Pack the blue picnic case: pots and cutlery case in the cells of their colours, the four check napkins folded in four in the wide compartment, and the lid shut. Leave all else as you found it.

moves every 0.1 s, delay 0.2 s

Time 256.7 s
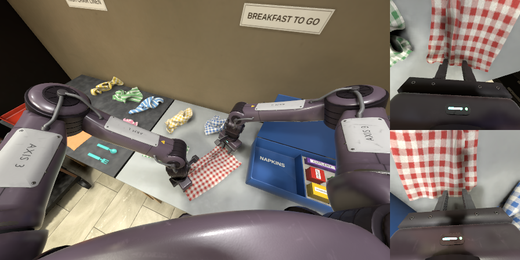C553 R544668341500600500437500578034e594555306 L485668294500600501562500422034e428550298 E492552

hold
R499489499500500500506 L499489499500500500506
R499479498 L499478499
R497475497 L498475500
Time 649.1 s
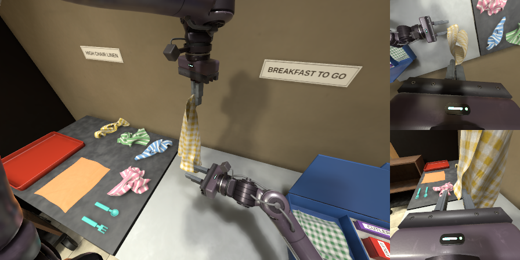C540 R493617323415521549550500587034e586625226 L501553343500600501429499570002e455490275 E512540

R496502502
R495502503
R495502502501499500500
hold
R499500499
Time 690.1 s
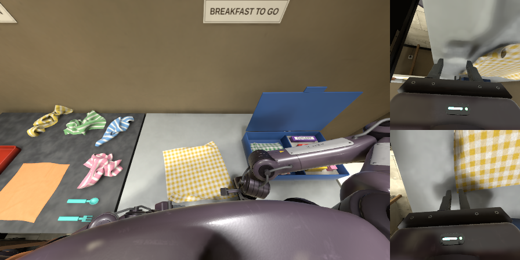C555 R548665274500600500482500598018e615564287 L490664254565575512482500598057e384591205 E492554

R501495499 L498493495500501502500
R500493501 L497492498499500503500
R500493503 L496491500499500503500
R500493504 L495490500500500503500
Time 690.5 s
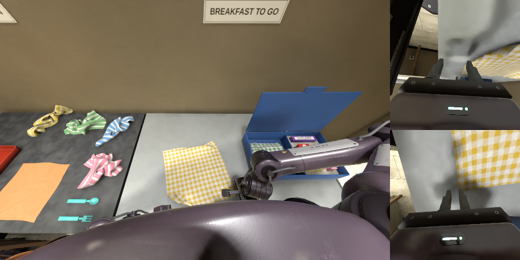C554 R548663273500600500482500598018e616563286 L490662251564576512482500598057e382588204 E492554

R500493503 L495490500500500503500
R500493503 L496491499499500503500
R500493503 L496490500499500504500e500502500
R500492503 L499488501500501503500e510510486
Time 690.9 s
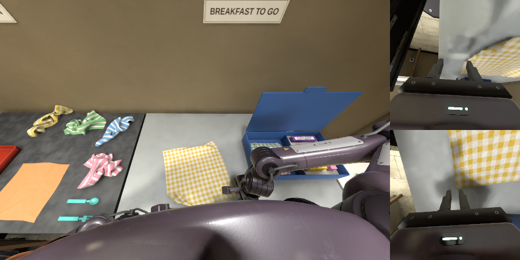C555 R548660274500600500482500598018e616562286 L487658252561579511482500598057e381586206 E492554

R500492503 L500489501500501502500e528522463
R500495502 L495494499500500502500e531519459
R500498500 L494499497499499502500e517508478
Le505503496
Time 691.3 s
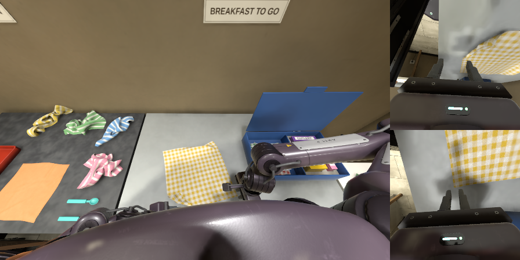C555 R548657276500600500482500598018e617560285 L487653252557581510483500598057e386590198 E492554

hold
hold
hold
hold
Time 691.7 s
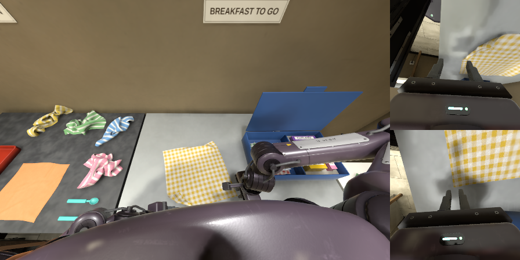C555 R548657276500600500482500598018e616560286 L485653252556582510482500598057e391592193 E492554

R500499498
R500499498
L500500499
hold
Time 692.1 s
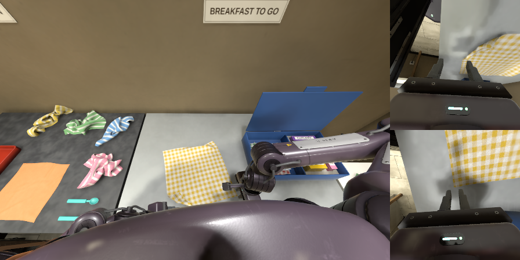C554 R548657276500600500482500598018e616560286 L485653252556582510482500598057e391592193 E492554

hold
R499499505500500500520 L496500510501500500481
R497498511 L492500522501499500500
R496497514500499500500 L491500527
R496497514 L491500527500499500500
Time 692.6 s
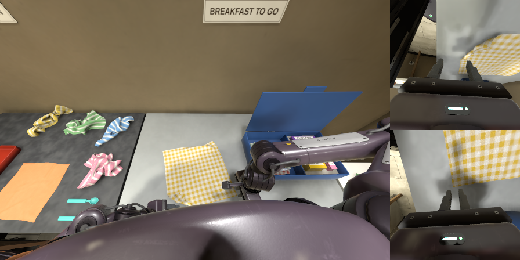C554 R548656278500600500482500598018e616560286 L484653256556582511482499598057e390593194 E492554

R496497513500499500500 L491500526
R496496512 L491499525500499500500e504513519
R496497513501499500500 L491499525500498500500
R496497514 L491500525500498501500
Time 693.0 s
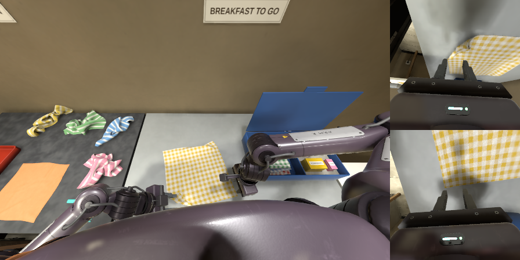C555 R546655284500600499480501598038e615559288 L480653268556582511481500598038e391599203 E492554

R495497516500499500500e493495509 L489500525499499504500e498507530
R494498519500498500500e492494511 L488499524498499508500e495504540
R492499520500498500500 L487499524498499509500e496501543
R493499520500499500500 L486499523498498510500e497499542
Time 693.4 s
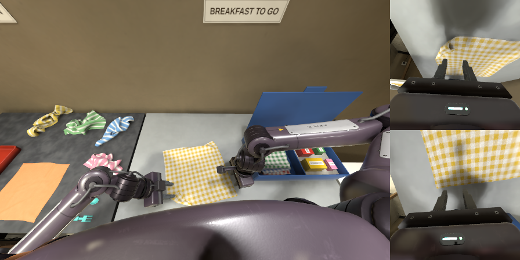C555 R544654291500600500479500598038e612558291 L475653279552584512478500598038e391603213 E492554

R493498519500499500500 L487499520498498510500e499497540
R494498518500498500500 L490499517498499510500e499494541
R495499515 L494499511498500511500e496485546
R497500511 L497500506497500512500e494474553
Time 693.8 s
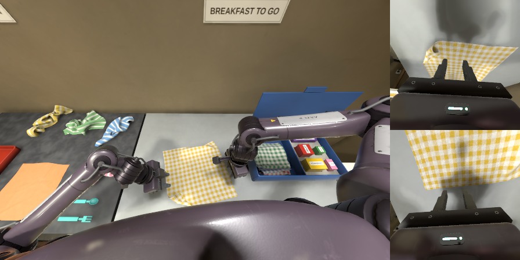C555 R541654300500600500476501597038e608556295 L470653289539592510476500597038e390603231 E492554

R498500510 L498500503497500512500e496466556
R498500509 L498501501497500513500e502463556
R497500508 L498501499497500513500e510461555
R497501510 L498500499496500514500e519457556
